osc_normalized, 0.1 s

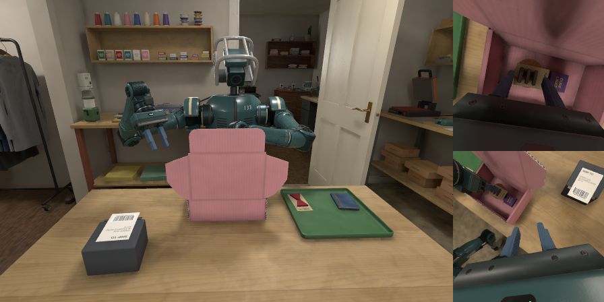R 480 -284 1057, 38 38 -84, 70 -71 -1, 36. L 543 -14 909, 35 0 -94, 0 -100 0, 57. Base. Camera 1244 -84 1303, -94 4 -33, 4 100 0

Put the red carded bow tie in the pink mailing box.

[0.000, 0.000, 0.000, 0.000, 0.000, 0.000, 0.35, -0.025, 0.063, 0.094, -0.001, -0.001, 0.007, -0.11, 0.000, 0.000, 0.000]
